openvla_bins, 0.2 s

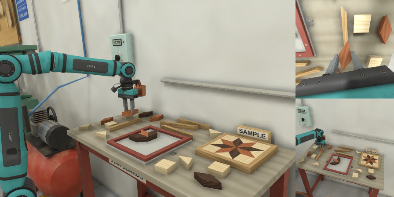R -102 65 1328, 7 97 23, -78 -9 62, 37. Camera 1291, -7 -97 -22

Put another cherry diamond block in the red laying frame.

134 136 90 129 132 130 0
